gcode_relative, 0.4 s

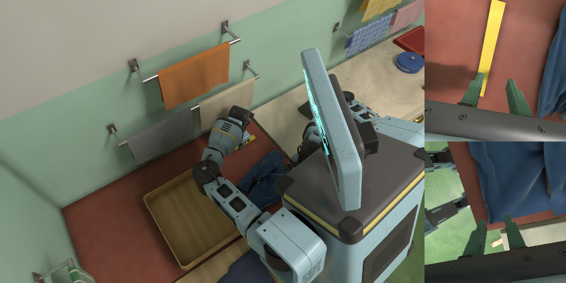R 235 -104 75, 0 1 -100, 100 -10 -1, 31. L 527 -12 70, 0 -1 -100, -100 8 0, 39. Base. Camera -16 511 1220, 45 -32 -83, -61 -79 -3

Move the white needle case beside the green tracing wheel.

T1 G91 G1 X29.9 Y-4.1 Z19.8 A0.0 B0.0 C0.0 S33.7
T2 G91 G1 X-49.5 Y38.9 Z36.2 A0.2 B0.0 C0.0 S38.8
